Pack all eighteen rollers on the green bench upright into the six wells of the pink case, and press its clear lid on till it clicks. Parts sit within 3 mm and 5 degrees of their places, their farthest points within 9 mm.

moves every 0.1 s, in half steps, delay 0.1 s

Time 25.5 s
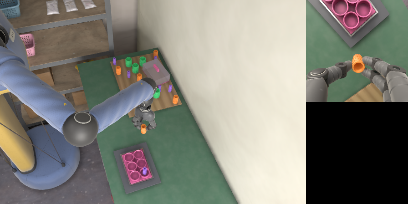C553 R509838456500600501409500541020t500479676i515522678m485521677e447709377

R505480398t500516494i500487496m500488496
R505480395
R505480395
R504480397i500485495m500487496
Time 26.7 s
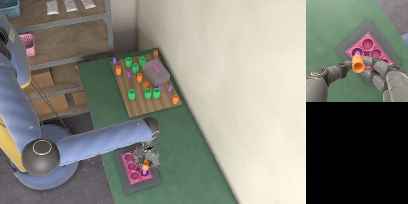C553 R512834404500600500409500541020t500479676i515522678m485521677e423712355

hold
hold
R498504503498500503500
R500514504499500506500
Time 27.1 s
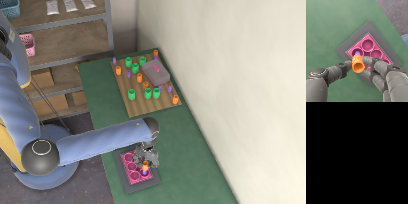C553 R512835404499600500409499541020t500479676i515522678m485521677e424711356

R500520504
R497524501499500502500
R496530500
R496536500
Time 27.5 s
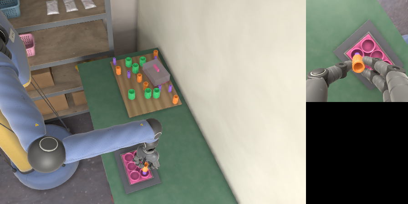C553 R513841404497600499409497541020t500479676i515522678m485521677e427712358

R496538502
R498536503
R497530501e514504511
R497522501e514498511
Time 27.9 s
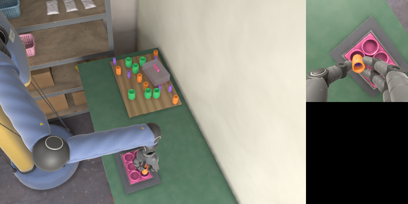C553 R513850404496600499409497541020t500479676i515522678m485521677e430714360

R496512502e511500509
R496506502e508504507
Re507508504
hold
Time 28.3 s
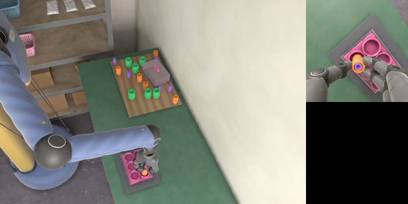C553 R512852404497600499409497541020t500479676i515522678m485521677e430714361

hold
hold
R497498501500498500500t500510496i500491497m500492497
R497498501500496500500t500499500i500499500m500499500
R497498501500500500500t500499500i500501500m500501500
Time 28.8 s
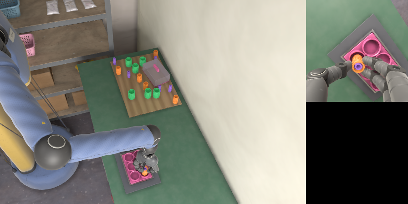C553 R513852404497600499408497539021t500478676i515522678m485521677e430714361

Rt500498500i500503500m500503500
Rt500497500i500504500m500504500
R497496501500498500500t500492500i500508500m500508500
R497478501501498498500t500486500i500513500m500513500
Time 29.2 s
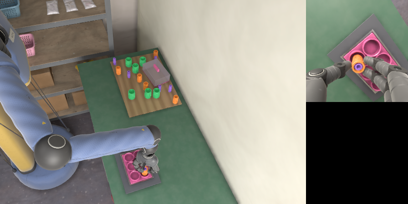C553 R513852404496600499408497539031t500473676i515527678m485526678e430714361

R495458504500500496500i500510500
R490446520501500494500
R488444539
R484460570
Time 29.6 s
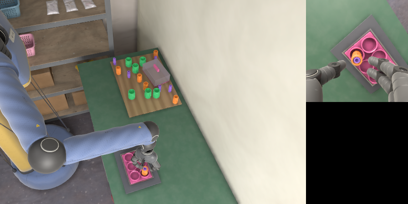C553 R511842408500600500408500539052t500462676i515537678m485537678e426713357

R482480596500500500500e533490527
R480492607e542492535
R478494606500502500500e543496537
R476498605e545498538
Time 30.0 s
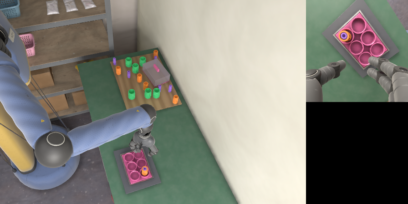C553 R508840430500600500408501540053t500462676i515537678m485537678e434711364

R476496605e547496542
R476496605e550496549
R476496605e551498554
R476498605e550500556
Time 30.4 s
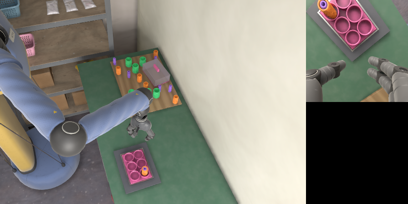C553 R503840453501600500408501540053t500462676i515537678m485537678e445710374

R476498605e549504558
R476496605e548504559
R479496604e550498565
R478496606
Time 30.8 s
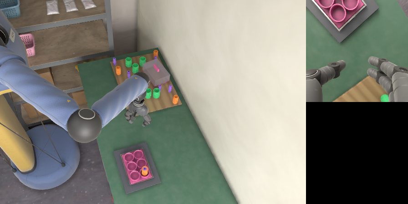C553 R499840476500600500408500540053t500462676i515537678m485537678e456709388

R476496605
R476498605500502500500
R476498605e544504578
R478496606e542502581
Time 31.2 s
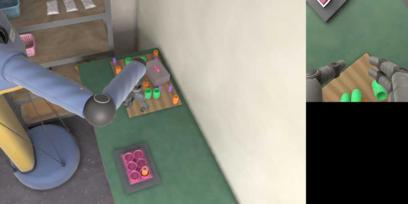C553 R494840500500600500409501541053t500462676i515537678m485537678e467710406

R478496603e538504584
R478498603e536506584
R477500600e531512584
R481502589e526512574
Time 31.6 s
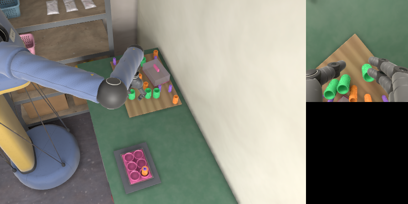C553 R490840522500600500409501541053t500462676i515537678m485537678e475711426

R483508574e520514563
R487514553e513514548
R491520534
R494514517
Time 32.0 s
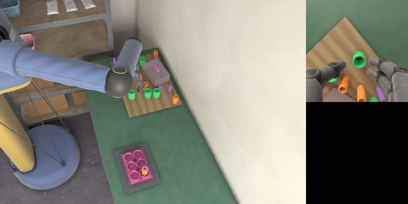C553 R488844535500600500409500541053t500462676i515537678m485537678e478713438

hold
hold
hold
R495512501t500502501i500498500m500498501
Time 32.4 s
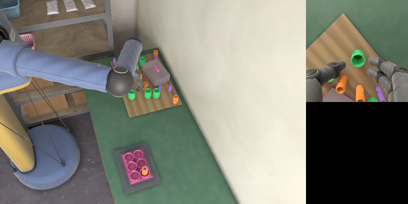C553 R487845535500600500409500541053t500462676i515537678m485537678e478714438

R493528500t500503500i500497499m500498500
R494534499t500501500i500498500m500498500
R496530500
R497522501
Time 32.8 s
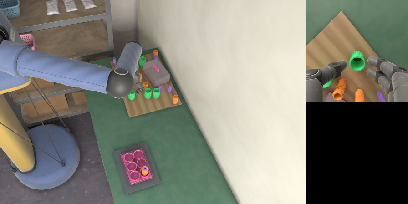C553 R487852535500600500409500541049t500463676i515535678m485535678e479718439

R497510501
R497502501
R497500501500502500500
hold
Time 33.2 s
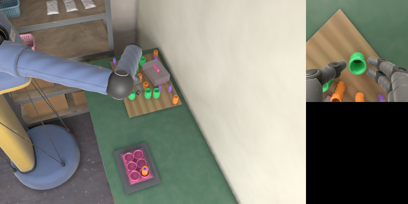C553 R487854535500600500409500541049t500463676i515535678m485535678e479720440

hold
Rt500504500i500495500m500496500
R497496501t500505500
Ri500495500m500495500
Rt500505500i500495500m500496500
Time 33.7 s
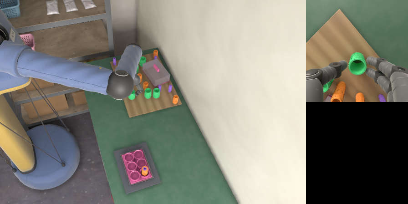C553 R487854535500600500409500542042t500467676i515531678m485532678e478720439

Rt500505500i500495500m500496500
Rt500499500i500499500m500496500
Rt500499500m500496500
Rt500509498i500493498m500495499
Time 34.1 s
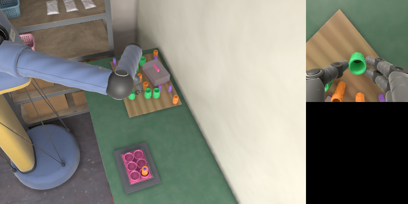C553 R487854535500600500409500542038t500468677i515528679m485527678e478720439

Rt500518495i500487496m500491497
Rt500518494i500487496m500491497
R497494501i500486496m500489497
R499480495t500516495
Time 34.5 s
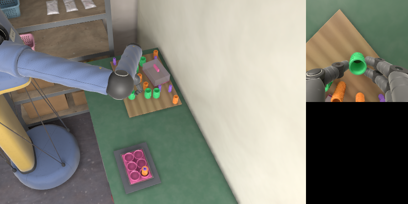C553 R487854535500600500409500542033t500471676i515527678m485527678e478719439

R501466479
R508464449
R515466418
R516474400
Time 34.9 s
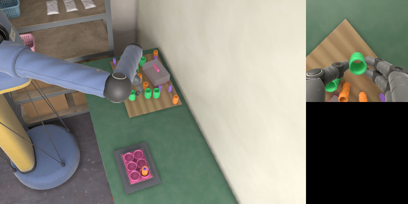C553 R489847524500600500409500542033t500471676i515527678m485527678e475715427

R516480395e468478406
R519482395e464478408
R518480396e459486412
R517482398e457492413
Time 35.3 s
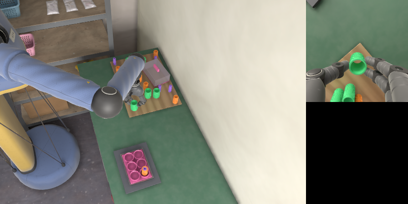C553 R494843501500600500409500542033t500471676i515527678m485527678e467711407

R518482396e453496416
R519482395e450492416
R517482394e449496422
R516482395e449498430
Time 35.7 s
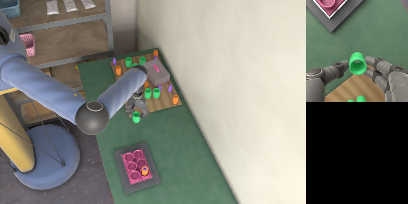C553 R498840477500600501409500542033t500471676i515527678m485527678e456709388

R518484396e449498434
R518482396500500500500e446496435
R518480396
R519482395
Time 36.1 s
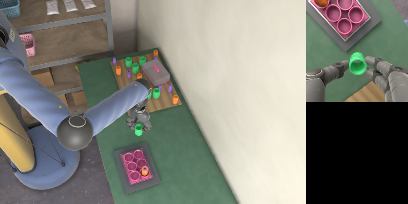C553 R502836453500600501409499542033t500471676i515527678m485527678e443709373

R518482396t500516495i500485496m500487496
R518482396
R516482395t500517495m500486496
R516482395i500484495
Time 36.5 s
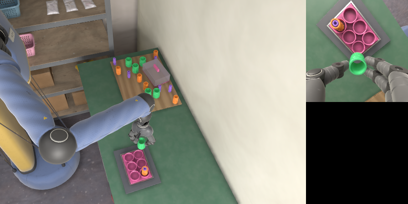C553 R507833430500600501409499542033t500471676i515527678m485527678e431710362

R517484398t500519494
R515488409t500517495i500486496m500488497
R511496423m500488496
R508506444t500515495
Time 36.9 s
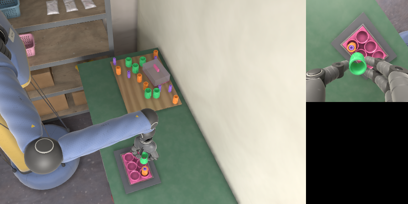C553 R511832409499600501409499541033t500471676i515527678m485527678e423712355

R506514464
R503510483
Rm500489497e505494503
R496496502
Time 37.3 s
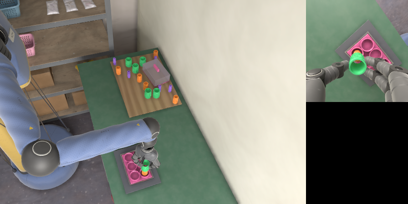C553 R512834404500600501409499542033t500471676i515527678m485527678e423712355

hold
hold
R498504503497500501500
R500512504
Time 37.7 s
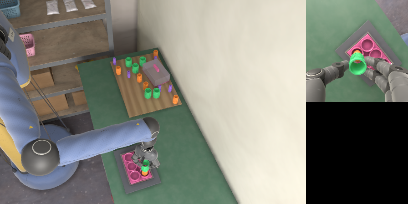C553 R512835404500600500409500542033t500471676i515527678m485527678e423711355

R499520506499500502500
R498524503
R497530501
R495536497
